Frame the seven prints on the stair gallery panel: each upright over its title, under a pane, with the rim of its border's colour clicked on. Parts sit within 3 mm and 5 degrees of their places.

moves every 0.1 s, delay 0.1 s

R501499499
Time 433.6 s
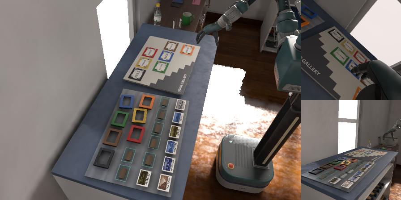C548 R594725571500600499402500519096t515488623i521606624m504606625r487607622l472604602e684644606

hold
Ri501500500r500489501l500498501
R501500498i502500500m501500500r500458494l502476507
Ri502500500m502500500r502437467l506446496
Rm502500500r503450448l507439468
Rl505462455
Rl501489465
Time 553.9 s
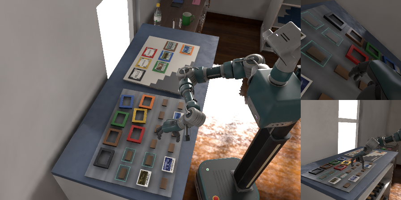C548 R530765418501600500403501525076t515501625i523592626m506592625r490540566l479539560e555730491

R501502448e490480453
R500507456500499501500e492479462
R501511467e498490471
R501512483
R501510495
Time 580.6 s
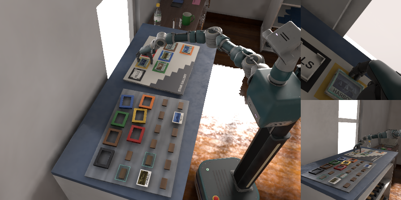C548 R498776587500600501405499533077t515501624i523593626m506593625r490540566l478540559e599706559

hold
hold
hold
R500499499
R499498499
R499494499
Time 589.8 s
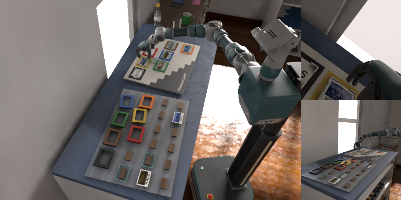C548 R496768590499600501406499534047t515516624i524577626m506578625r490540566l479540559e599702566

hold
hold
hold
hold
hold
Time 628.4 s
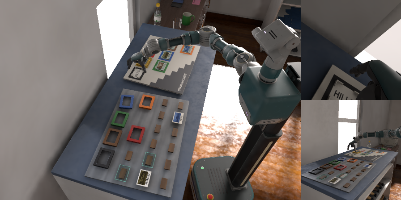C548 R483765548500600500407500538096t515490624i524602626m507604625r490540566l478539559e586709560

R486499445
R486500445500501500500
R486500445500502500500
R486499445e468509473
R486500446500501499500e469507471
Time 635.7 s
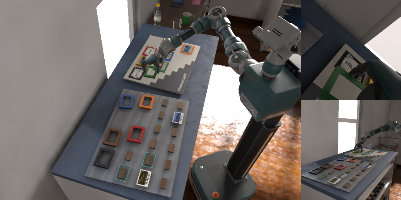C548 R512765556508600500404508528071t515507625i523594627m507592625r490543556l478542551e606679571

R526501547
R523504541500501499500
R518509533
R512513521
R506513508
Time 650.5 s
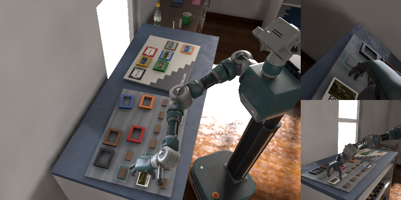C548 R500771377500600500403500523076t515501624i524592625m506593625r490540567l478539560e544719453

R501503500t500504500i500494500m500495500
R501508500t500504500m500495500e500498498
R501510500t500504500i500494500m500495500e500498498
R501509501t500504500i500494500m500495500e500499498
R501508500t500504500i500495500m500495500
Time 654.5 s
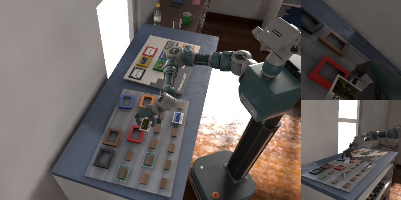C548 R501765452503600501404502527049t515513624i524576625m507577625r490543556l478541551e544713526

R502499556500501499500
R502500555500501499500
R502500555e532485542
R502499555501501500500e534482540
R502499555
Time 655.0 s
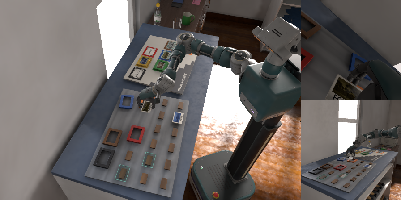C548 R502765483504600501404503528049t515513624i524576625m507577625r490543556l478541551e561706550

R502499555500501499500
R502499556500501499500
R502499556
R502499556501501500500
R502499555
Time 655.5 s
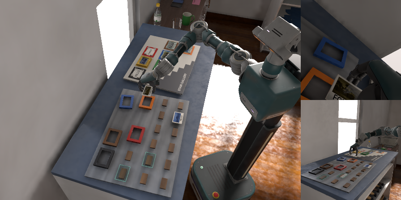C548 R503765514505600502405504530049t515513624i524576625m507577625r490543556l478541551e581698565

R502499555500501500500
R502500555500502499500
R502500556
R502499555
R503499555500501500500
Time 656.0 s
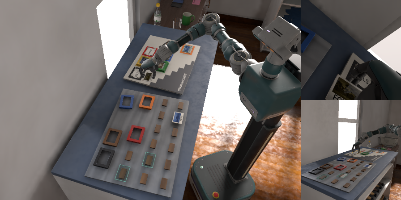C548 R503765544506600502405505532049t515513624i524576625m507577625r490543556l478541551e596690570

R503499555e517495504
R502499556500501500500
R502498555
R503499555501501499500
R502499554
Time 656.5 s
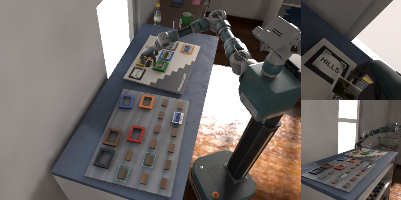C548 R504765575507600502406506533049t515513624i524576625m507577625r490543556l478541551e603688572

R502499555
R502499555500501500500
R502500554
R501501553501501500500
R502504551
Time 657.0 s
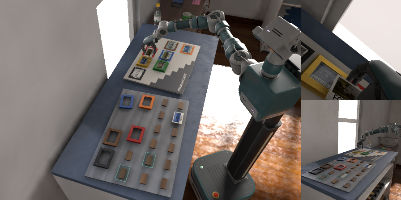C548 R505765606508600501407507535049t515513624i524576625m507577625r490543556l478541551e599690571

R501510541
R501515529
R501514514
R502511504
R502505499
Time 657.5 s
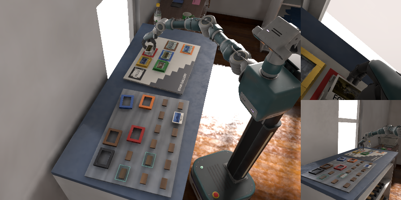C548 R505772620508600502407507535049t515513624i524576625m507577625r490543556l478541551e590695569

hold
hold
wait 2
R503498496
hold
hold
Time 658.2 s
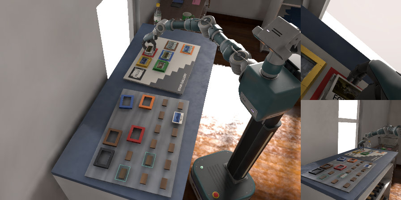C548 R505773619508600502407507535049t515513624i524576625m507577625r490543556l478541551e590695569

R501499497
hold
hold
R502501498499500500500
R502504499498500500500
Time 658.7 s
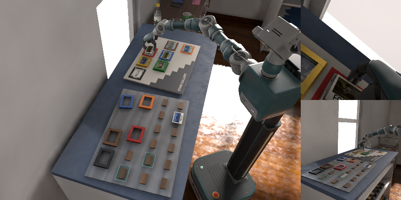C548 R505773619508600502407507535049t515513624i524576625m507577625r490543556l478541551e590695569

R502504499498500500500
R502503498
R502501497
R501499495
R501499496498500501500
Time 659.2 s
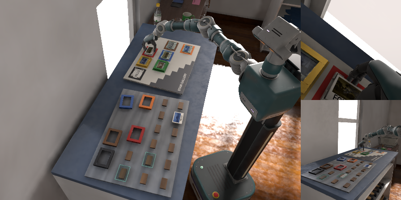C548 R506775619509600500407508535049t515513624i524576625m507577625r490543556l478541551e589696568

R501499498496500502500
R500500498497500502500
R499499499t502516498m499493499
R499500498500500503500
R501500498501500507500
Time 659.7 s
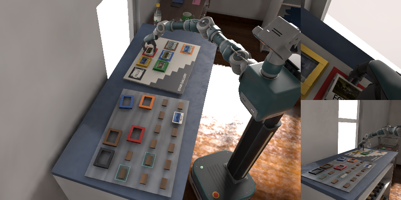C548 R505776619506600496407507535049t515512624i523576625m506576625r490543556l478541551e588697568

R503501498502500506500
R502500498
hold
hold
R501500498t501512499i500495499m500496499
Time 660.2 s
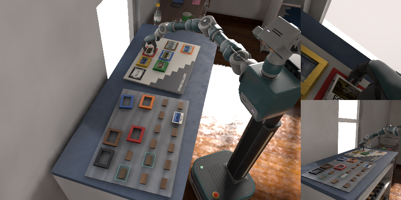C548 R505776619500600498406500535049t515511624i523575625m506576625r490543556l478541551e590695569

Rt500503500i500498500m500499500
Rt500499500i500501500m500501500
R501499498t500499500i500502500m500502500
R501498498t500499500i500503500m500503500
R501496498t500498500i500503500m500503500
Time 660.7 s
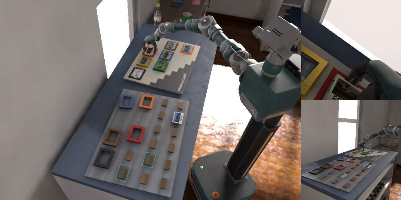C548 R505776619500600498406500535053t515509624i524577625m506577625r490543556l478541551e590695569

R501492498t500495500i500508500m500509501r500499502l500499501
R502487496t500490500i500513500m500513500r500498504l500499503
R503480489t500492500i500512500m500512500r500499503l500499503
R503476479t500497500r500499506l501499506
R502479464t500501500l500500504
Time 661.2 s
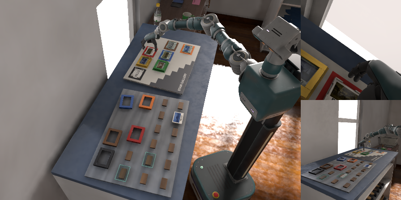C548 R505769615500600498406500535077t515500624i524592626m506592625r490541560l478540555e596691570

R502485452r500500504l500500503e521487504
R502492445500499500500r500500502l500500502
R501496443r500500502
R501499443500499500500
R501500443r500499501
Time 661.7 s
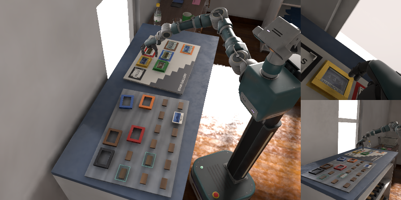C548 R505765587499600498406500533076t515501624i524592625m506592625r490541565l478540559e605683571

R501500443500500500500l501499501
R501500443e497503500
R501500443500499501500e494507500
R501500443e492509500
R502500443500499500500
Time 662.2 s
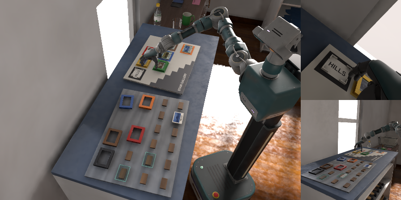C548 R505765556498600499405499532076t515501624i524592625m506592625r490540566l479539560e603684571

R502499443
R501499443500499500500
R501500443
R501500443500499500500
R502500443501499500500
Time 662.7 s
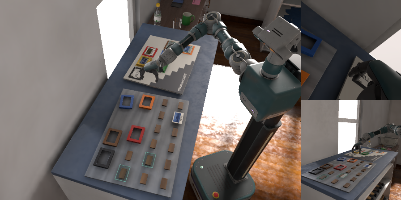C548 R506765526498600499405499531076t515501624i524592625m506592625r490540566l479539560e592692569

R502499443501499500500
R502500443500499500500
R501500443500498500500
R502500443
R502499443e462522472
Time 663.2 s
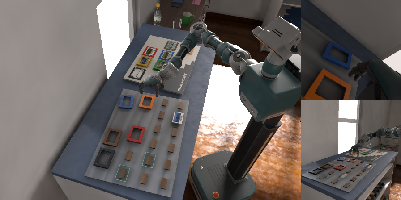C548 R506765495498600500404498529076t515501624i524592625m506592625r490540566l479539560e573705559

R502499443500499500500e461519466
R501499443e463520463
R502500443500499500500e465519459
R502500443e468518457
R502499444501499501500e470514454
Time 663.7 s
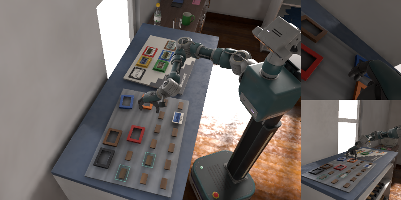C548 R506765464498600499404498527076t515501624i524592625m506592625r490540566l479539560e552716538

R502499444
R502499443500499500500
R502500443500498500500
R502499444
R503499444e487503447
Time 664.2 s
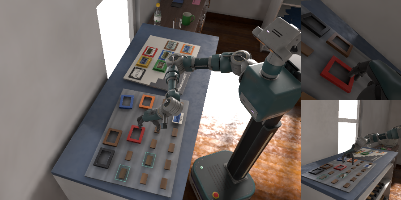C548 R506765434498600500403498525076t515501624i524592625m506592625r490540566l479539560e540722510

R502500444500499500500e490500446
R502501444e495502447
R502503447500499501500e499502449
R502507456
R502512467
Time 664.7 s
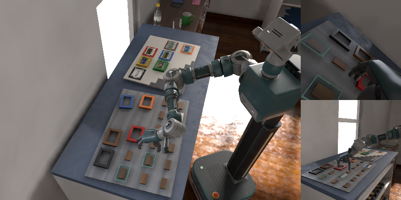C548 R506766406497600501403497524076t515501624i524592625m506592625r490540566l479539560e538723482

R502514482
R501512494
hold
hold
hold
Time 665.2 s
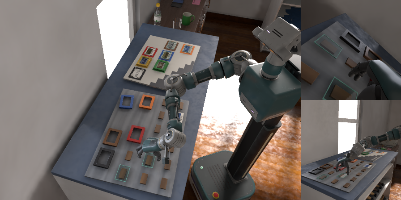C548 R506771401497600501403497524076t515501624i524592625m506592625r490540566l479539560e539725478

R501500499
Rt500503500i500498500m500497500
R501504500t500505500i500495500m500495500
R501508500t500505500m500495500
R501510500t500505500i500495500m500495500
R501510500t500505500i500495500m500495500
R501508500t500505500i500495500m500495500
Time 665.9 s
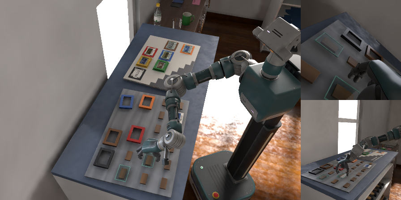C548 R506775401497600500403497524064t515507624i524586625m506586625r490540566l479539560e540727478

R501505500t500505500i500495500m500495500
R501502499t500505500i500495500m501495500
Rt500504500i500495500m501495500
Rt500499500i500495500m500495500
Rt500502500i500499500m500499500
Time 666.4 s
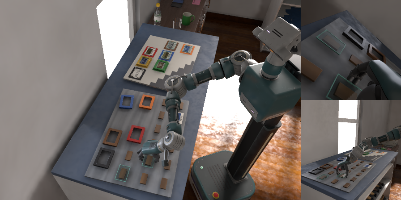C548 R506777401497600500403497524052t515512624i524579626m507579625r490540566l479539560e540728478

Rt500509499i500498499m500498499r500501499l500501499
Rt501515498i500496499m500497499r500500497l500500497
Rt501516498i499494499m500494498l501500497
Ri499492499m500492498r500500497l501500497
Rr500500497l501501497
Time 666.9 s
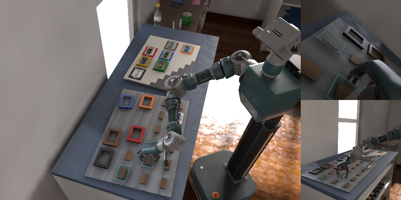C548 R506777401497600501403497524049t515514624i524579625m507579625r490540563l479539557e540728478

Rr500500497
Rm499492499r500500497l500500498
Rt501515498r500500497l500500498
R501500501
hold
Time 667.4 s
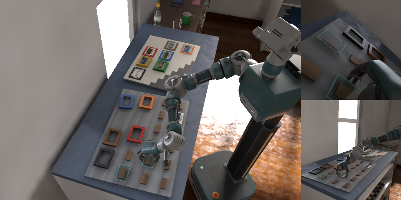C548 R506777401497600501403497524049t515514624i524578625m506578625r491540559l479540553e540728478

R501500501r499501499l500501499
R501500500
hold
Rr500501499l500501499
R501498499
R501493499
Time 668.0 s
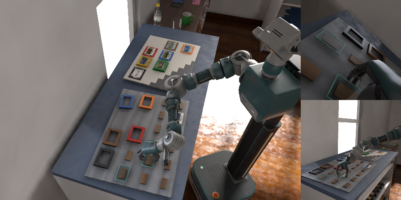C548 R506777402497600501403497524049t515514624i524578625m506578625r490541557l478542551e540728479

R501486502t500515498r500502499e496491503
R501478510
R501475522
R501479537501500499500
R501486549
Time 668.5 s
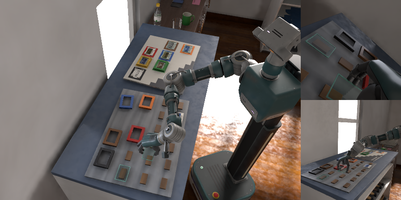C548 R505767411497600501403497524049t515514624i524578625m506578625r490543556l478542551e538723488

R501493555e502495553
R501497556500501499500e506494554
R501498555e510494554
R501499555501501499500e514494553
R501500556501501499500e518492554
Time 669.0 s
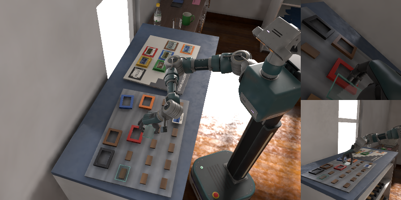C548 R506765442499600501403498525049t515514624i524578625m506578625r490543556l478542551e542720517

R501500556e521488551
R501500556501501499500
R501499555
R501499555500501499500
R501499556
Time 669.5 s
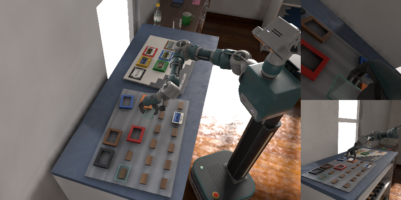C548 R506765472500600502404500526049t515514624i524578625m506578625r490543556l478542551e556713544

R501500556
R500499555501501500500
R501499555501501499500
R501499556500501499500
R501499556
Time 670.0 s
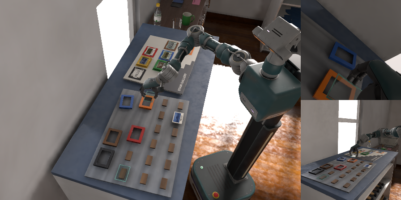C548 R506765503502600502404501527049t515514624i524578625m506578625r490543556l478542551e577702562

R501499556500501500500
R501499555
R500499556501501499500
R500499556
R501499555500501500500e526486507
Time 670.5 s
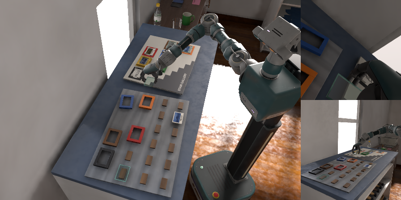C548 R506765534503600503404502529049t515514624i524578625m506578625r490543556l478542551e594690570

R502499556500501500500
R501499556
R501500555500501499500
R501499555
R501499555501501500500
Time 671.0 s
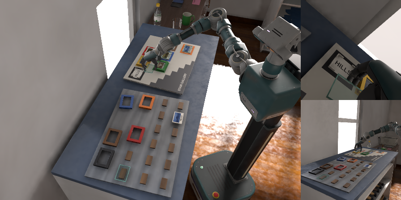C548 R506765564504600502405504530049t515514624i523578625m506578625r490543556l478542551e603684571

R501499555501501500500
R501499555
R501499555
R501499555500500499500
R501500554
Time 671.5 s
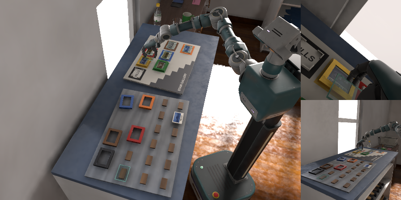C548 R506765595505600503405504532049t515514624i523578625m506578625r490543556l478542551e602685571

R500502552501501500500
R500506548501501500500
R501513538
R501516524
R501514511
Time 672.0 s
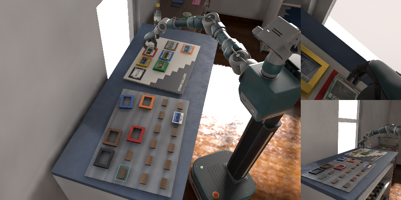C548 R506771619506600502406505533049t515514624i523578625m506578625r490543556l478542551e593693569

R501509502
R502504498
hold
hold
hold
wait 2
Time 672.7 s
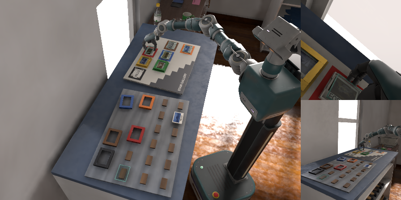C548 R506773620506600503406505533049t515514624i523578625m506578625r490543556l478542551e591694569

R502498497
R502498496
hold
hold
R502501499
R502504499501501499500
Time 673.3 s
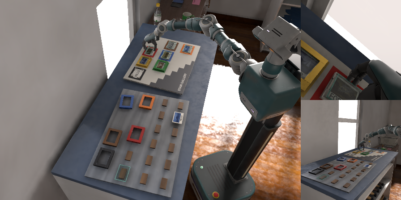C548 R506773619506600503406505533049t515514624i524578625m506578625r490543556l478542551e592694569

R501504498
R501502497
R501501496
R500500495
R501500497498500501500
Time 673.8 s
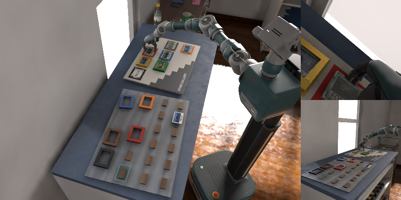C548 R506775619507600504406505533049t515514624i523578625m506578625r490543556l478542551e591694569

R501500498496500502500
R500500499497500502500
R499499499499500502500
R500499499500500503500
R501500498501500504500
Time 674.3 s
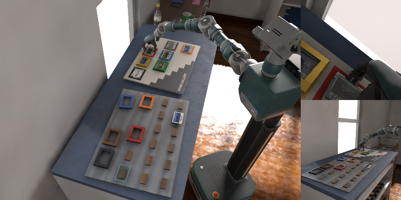C548 R506776619504600500406504533049t515514624i523578625m506578625r490543556l478542551e590695569

hold
hold
hold
R501499498
Rt500512499i500495500m501494499
Rt500504500i500498500m500498500
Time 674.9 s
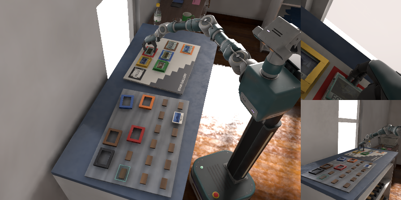C548 R506776619501600501406500533049t515513624i523578625m506578625r490543556l478542551e591694569

R501498498t500499500i500501500m500501500
R501499498t500499500i500502500
Rt500499500i500502500m500502500
Rt500498500i500503500m500503500
R501498498t500495500i500506500m500507500r500499501l500499501
Rt500490500i500513500m500514500r500499502l500498504
